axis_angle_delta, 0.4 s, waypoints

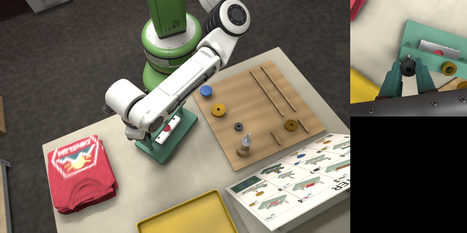R 795 -271 953, -1 0 -100, -90 44 1, 27. Base. Camera 1125 -199 1660, -46 4 -89, 28 95 -10

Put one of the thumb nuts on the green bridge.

position: -0.3 -0.7 -0.6; gripper: 1.7
base: 0.0 0.0 0.0
